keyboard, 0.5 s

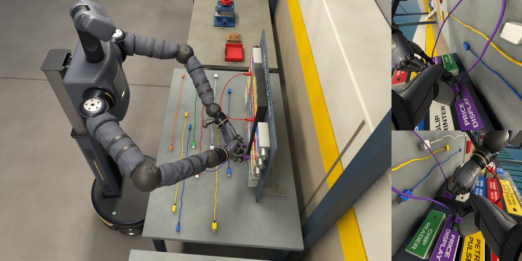R 214 1117 741, 82 57 -5, 7 0 100, 6, tips 16 32 124, 16 60 125, 7 45 63, -10 42 56, -22 41 51. L 223 1181 851, 81 58 -7, 9 -1 100, 6, tips 16 -32 124, 15 -60 126, 6 -45 63, -11 -43 56, -22 -42 51. Base. Camera 1260, 0 78 62, 100 0 0

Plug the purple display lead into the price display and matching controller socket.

R> d13 r2 s2 k1 q1 j3 x6 thumb 2 15 -9 index 4 -15 -10 L> d14 w2 i1 e2 j3 x6 thumb 2 -14 -9 index 3 13 -10
